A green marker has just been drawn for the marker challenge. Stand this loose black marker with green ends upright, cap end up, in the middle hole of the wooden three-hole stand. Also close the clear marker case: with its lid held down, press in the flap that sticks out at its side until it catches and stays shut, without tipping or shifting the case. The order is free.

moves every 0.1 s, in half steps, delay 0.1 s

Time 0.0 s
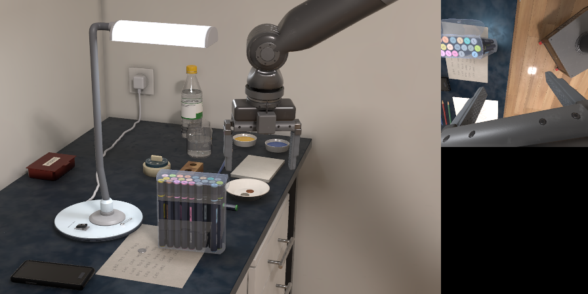C521 R519628557498600507600502510110e611526545

hold
R497500508501498504500
R492504521504496513460
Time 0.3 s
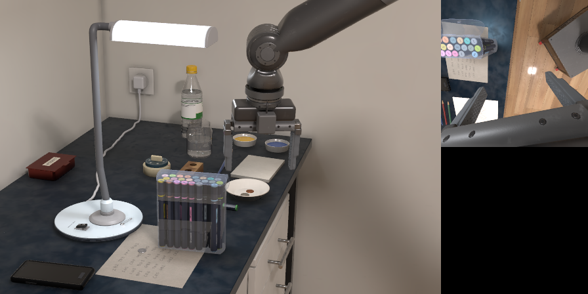C521 R519628558496600507599503510110e611526545

R484508546508492524460
R476514571512486535460
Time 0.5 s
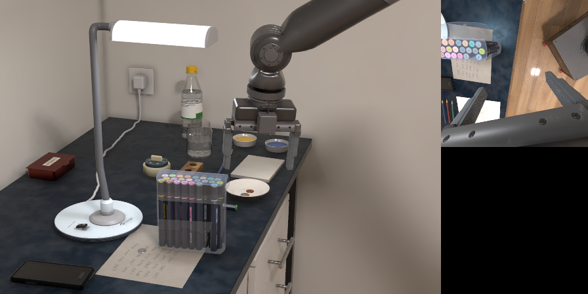C521 R517629562488599510599511513106e613525546

R470520592519480542460
R465524608525472545460
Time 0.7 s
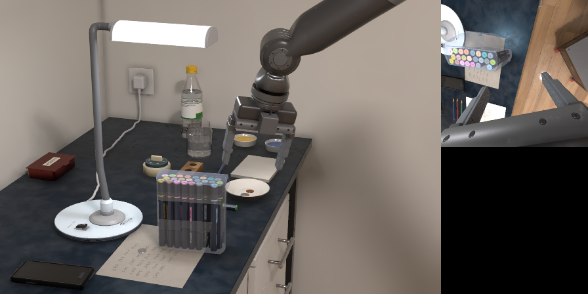C521 R514631572473595515595524521088e615524548

R466530616529464542460
R468536616533458532465
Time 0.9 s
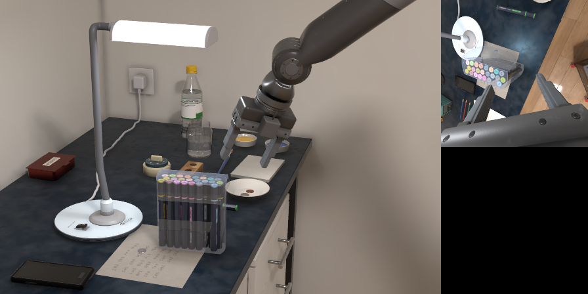C521 R510634584456588520586535536070e615524552

R471544611535452518500
R473554607537448506500
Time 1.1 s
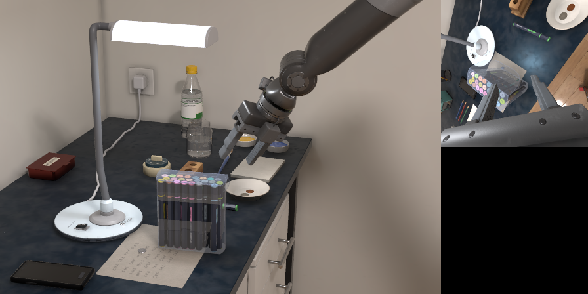C521 R507639596447581522576535555052e612527559

R474564601535446496500
R476574593531442485500
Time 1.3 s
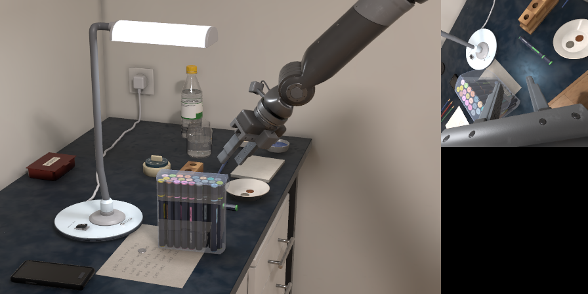C521 R504645607443579522564525573044e608531569

R480574582526444478500
R484568568522450477500
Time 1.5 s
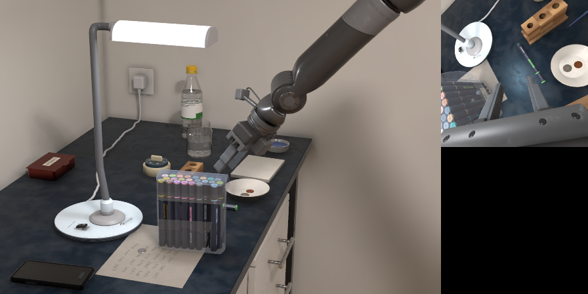C521 R502654616446582519548512587044e606539583

R486554548516462480500e495564597
R490538533509476485500e503552576
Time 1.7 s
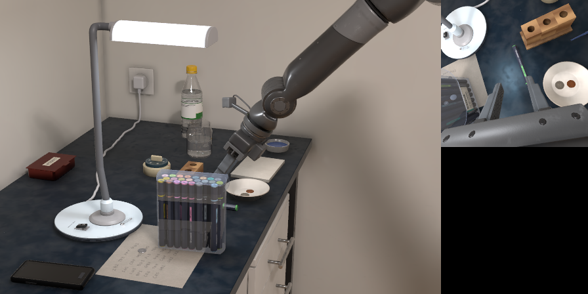C521 R500660621450585516535503594044e605546594

R495520517504488490500e504532545
R499508506
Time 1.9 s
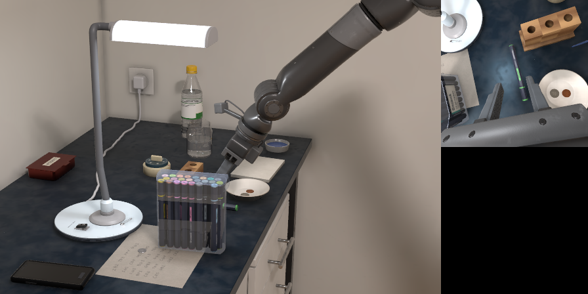C521 R500662624452587515530500595044e606550600

R500500500500498500500
hold
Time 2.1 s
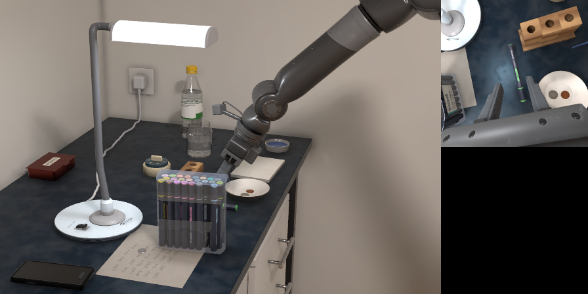C521 R500662624452587515529500596044e606550600

R500500500500500500488
R496508501
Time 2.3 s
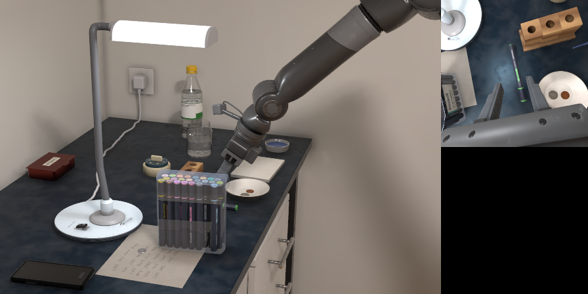C521 R500662624452587515529500596044e606550600

R491522505
R482540509
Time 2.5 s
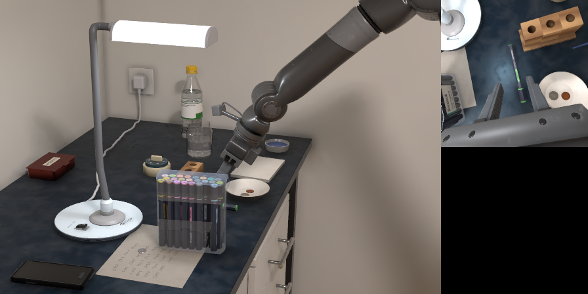C521 R499665624453587515529500596038e604552601

R473558514
R471560513
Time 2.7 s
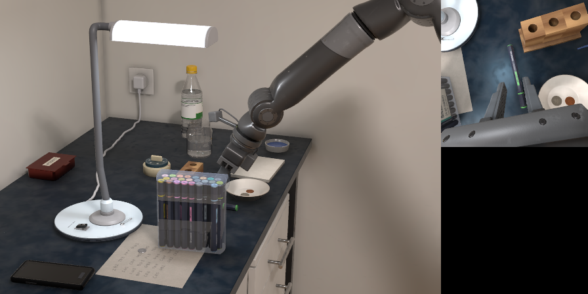C521 R496671626453587514529500596032e601556602

R474550510
R483532507
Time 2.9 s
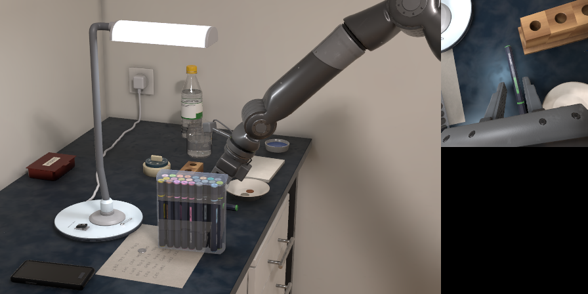C521 R493676627453587514529500596032e597561603

R491518505
R496508501
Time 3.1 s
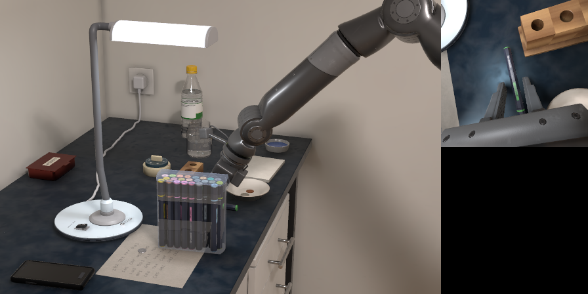C521 R492679627453587515529500596032e596563603

hold
R498500500
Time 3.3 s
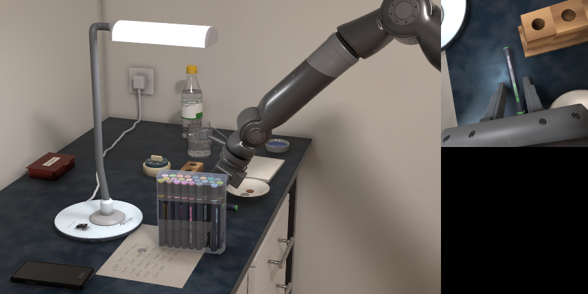C521 R492679627453587515529500596032e595564603

R498500500500500500468
hold
R500500500
hold
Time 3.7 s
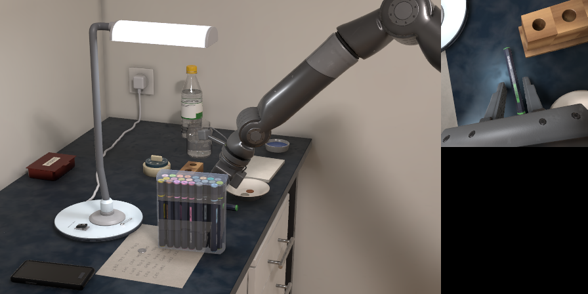C521 R492679627453587515529500596032e595564603

hold
hold
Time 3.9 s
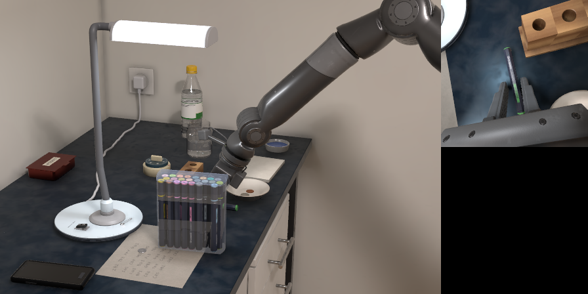C521 R492679627453587515529500596016e595564603

hold
hold
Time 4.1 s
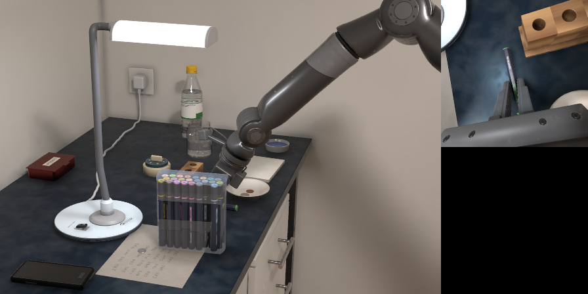C521 R492679627453587515529500596012e595564603

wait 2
R500492500
R500482500498502502500
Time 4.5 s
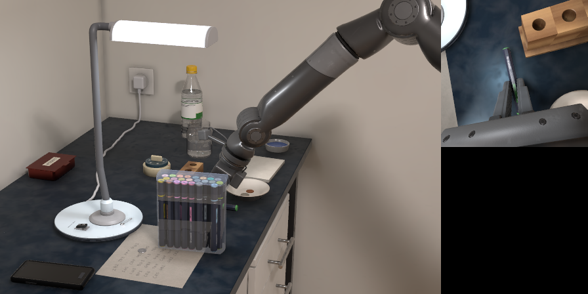C521 R492679627453587515529500596012e595563603

R496462499491508507500
R494450499482514511500
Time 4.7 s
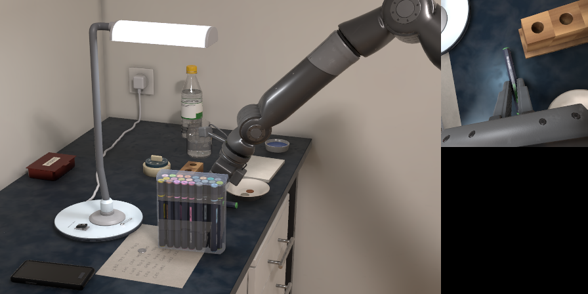C521 R491675627451586513532503595012e597562604

R492442501469526515500
R491442505456536517500
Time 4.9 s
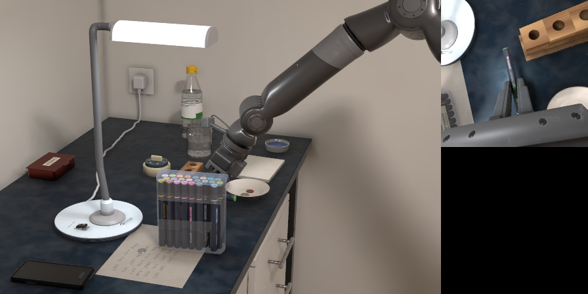C521 R491669627447585509540515590012e602561608

R492446511450544518500
R495454517448548517500
